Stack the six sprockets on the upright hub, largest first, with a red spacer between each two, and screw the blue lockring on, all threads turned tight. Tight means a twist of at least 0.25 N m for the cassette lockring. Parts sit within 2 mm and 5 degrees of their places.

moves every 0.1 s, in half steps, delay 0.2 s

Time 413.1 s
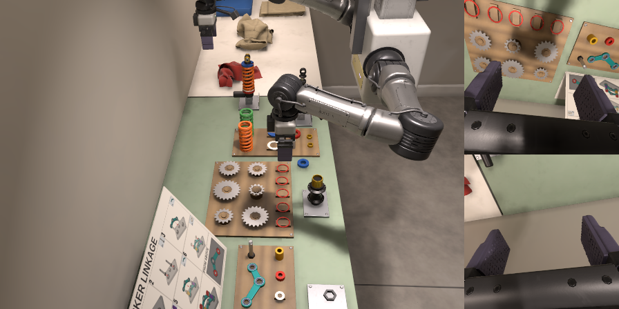C540 R470668608500600500493500400094e536638655 L526693483500600500493500400094e600661451

hold
R500496500 L500496500
R500486500e500486500 L500486500e500486500
R500472500e500472500 L500472500e500472500
R500460500e500460500 L499460499e500460500
R500452500e501456496 L500452500e500452500
R500450500e501456496 L500450500e500450500
R500452500e500456497 L500452500e500452500
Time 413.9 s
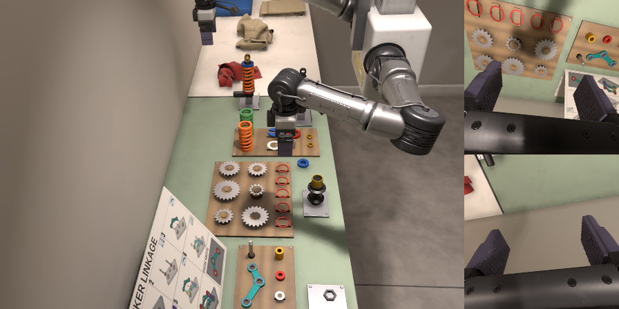C540 R471660608500600500493500400094e536630654 L526685483500600500493500400094e600653452

R500456500e500458500 L500456500e500456500
R500460500e500458500 L500460500e500460500
R500460500e500460500 L500460500e500460500
R500462500e500460500 L500462500e500462500
R500460500e500460500 L500460500e500460500
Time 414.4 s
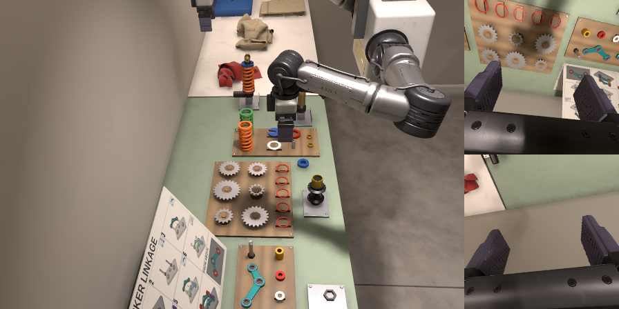C540 R471650608500600500493500400094e536619654 L526674483500600500493500400094e600641452

R500460500e500460500 L500460500e500460500
R500460500e500460500 L500460500e500460500
R500460500e500460500 L500462500e500460500
R500462500e499460501 L500462500e500462500
R500460500e499460501 L500460500e500460500
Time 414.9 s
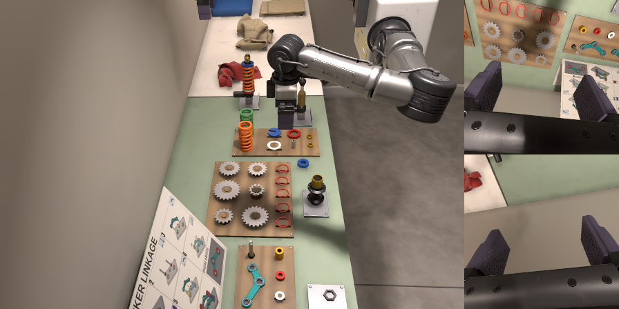C540 R471639608500600500493500400094e536609654 L526664483500600500493500400094e600631452

R500464500e497462503 L500464500e499464499
R500474500e497464506 L500474500e499472499
R499488501 L500488500
hold
hold
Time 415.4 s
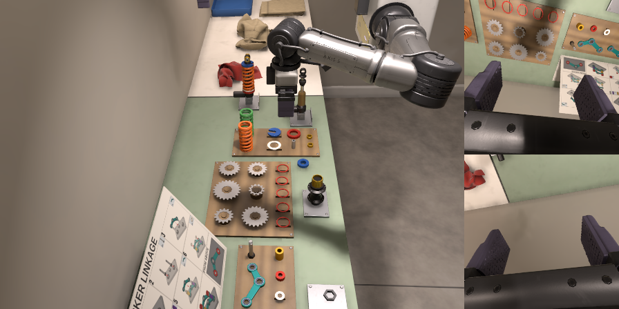C540 R470631608500600500493500400094e536600655 L526655483500600500493500400094e600623451

R501498499
hold
hold
B500504501
B500512504
